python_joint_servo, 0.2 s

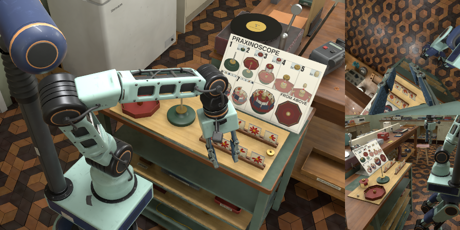R joints -1 -26 -45 122 -26 67 -77, 189 -299 1119, 7 -21 -98, -68 70 -20, 46. Torso joints 328. Base. Camera -506 -549 1996, 61 38 -70, 53 -85 0
arm.servo_j([-0.021, -0.453, -0.777, 2.137, -0.457, 1.173, -1.349])
arm.gripper.move(0.046)
torso.move(0.328)
base.move(0.000, 0.000, 0.000)

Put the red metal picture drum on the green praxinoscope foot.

arm.servo_j([-0.092, -0.433, -0.741, 2.158, -0.459, 1.105, -1.397])
